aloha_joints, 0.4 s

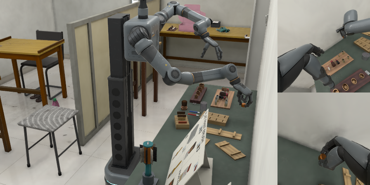R joints 41 13 -39 65 3 -72 65, 702 -104 97, 0 1 -100, 93 -36 0, 19, tips 17 29 123, 25 65 125, 6 64 124, -14 42 56. L joints 60 100 -63 126 -99 43 -137, 472 192 284, -3 -16 -99, -98 18 0, 96, tips 17 13 122, 29 -106 123, 6 -107 125, -18 -107 121. Torso joints 719. Base. Camera 583 -1856 885, -27 88 -39, 96 29 -1
[1.045, 1.751, -1.104, 2.207, -1.727, 0.745, -2.392, 1.00, 0.017, 0.013, 0.122, 0.029, -0.106, 0.123, 0.006, -0.107, 0.125, -0.018, -0.107, 0.121, 0.713, 0.225, -0.673, 1.141, 0.045, -1.253, 1.137, 0.20, 0.017, 0.029, 0.123, 0.025, 0.065, 0.125, 0.006, 0.064, 0.124, -0.014, 0.042, 0.056, 0.719, 0.000, 0.000, 0.000]

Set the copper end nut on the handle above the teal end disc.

[1.045, 1.752, -1.104, 2.207, -1.727, 0.745, -2.391, 1.00, 0.017, 0.013, 0.122, 0.029, -0.106, 0.124, 0.006, -0.107, 0.125, -0.018, -0.107, 0.121, 0.722, 0.231, -0.656, 1.179, 0.053, -1.298, 1.117, 0.04, 0.019, 0.047, 0.118, 0.024, 0.055, 0.122, 0.006, 0.055, 0.120, -0.013, 0.042, 0.056, 0.719, 0.000, 0.000, 0.000]
